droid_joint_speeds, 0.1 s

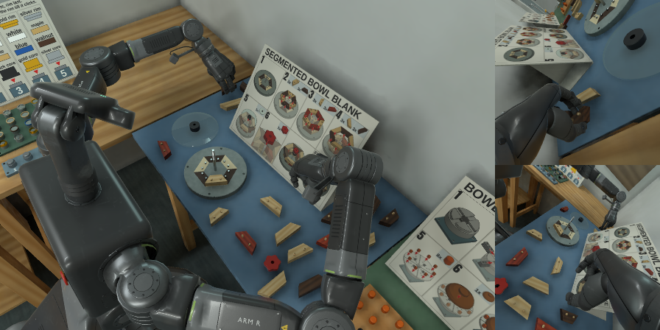R joints 94 51 -62 94 116 -89 -41, 470 -196 162, 0 0 -100, 1 100 0, 28, tips 15 17 125, 15 77 126, 6 44 74, -10 40 66, -21 39 60. L joints 93 55 -80 66 119 -72 -86, 602 348 48, 29 2 -96, -7 100 0, 20, tips 15 -28 124, 24 -63 126, 7 -64 125, -10 -40 59, -21 -39 53. Torso joints 205. Base. Camera 59 -531 931, 36 50 -79, 80 -59 -1

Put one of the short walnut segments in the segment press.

[0.00, 0.00, 0.00, 0.00, 0.00, 0.00, 0.00, 0.70, 0.000, 0.000, 0.000, 0.000, 0.000, 0.000, 0.000, 0.000, 0.000, 0.000, 0.000, 0.000, 0.000, 0.000, 0.000, 0.26, 0.35, -0.02, 0.86, -0.14, 0.12, 0.77, 0.95, 0.000, 0.000, 0.000, 0.000, 0.000, 0.000, 0.000, 0.000, 0.000, 0.000, 0.000, 0.000, 0.000, 0.000, 0.000, -0.001, 0.000, 0.000, 0.00]
